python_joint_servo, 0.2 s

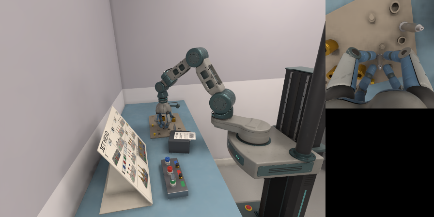R joints 43 -7 25 109 0 46 -63, 487 -327 41, 0 1 -100, 88 47 0, 32, tips 0 -25 157, 26 0 157, 0 26 158, -25 0 157. Torso joints 593. Base. Camera 521 764 568, -2 -94 -35, -100 5 -6
arm.servo_j([0.747, -0.131, 0.435, 1.911, -0.007, 0.798, -1.097])
arm.gripper.move(0.032)
arm.move_thumb(0.000, -0.025, 0.157)
arm.move_index(0.026, 0.000, 0.157)
arm.move_middle(0.000, 0.026, 0.158)
arm.move_ring(-0.025, 0.000, 0.157)
torso.move(0.593)
base.move(0.000, 0.000, 0.000)

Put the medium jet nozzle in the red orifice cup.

arm.servo_j([0.747, -0.131, 0.449, 1.918, -0.006, 0.773, -1.097])
arm.move_ring(-0.026, 0.000, 0.158)
